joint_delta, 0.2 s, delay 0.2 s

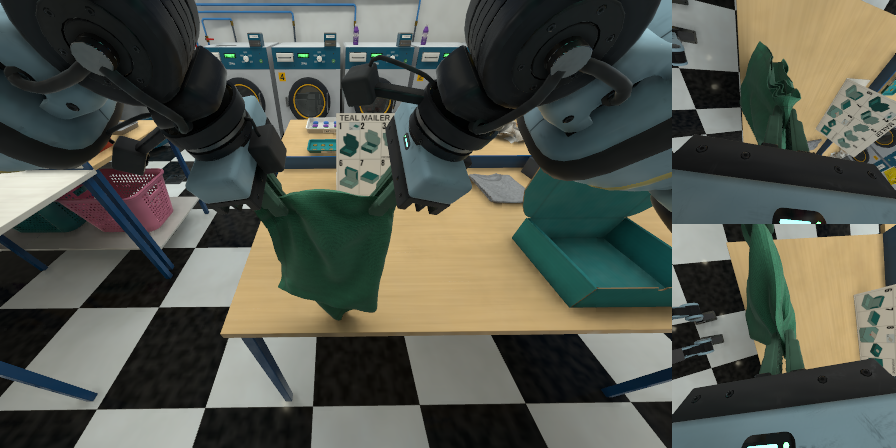R joints 122 31 -63 118 -90 96 -6, 440 -59 327, 34 30 -89, 94 0 35, 6. L joints 134 35 -76 118 -84 89 -7, 442 79 325, 35 -22 -91, 93 0 36, 7. Torso joints 419. Base. Head 0 42. Camera 191 0 513, 74 0 -67, 0 -100 0

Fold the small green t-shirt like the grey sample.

R463500485471505488477499 L459497484472505489481497 B500500500
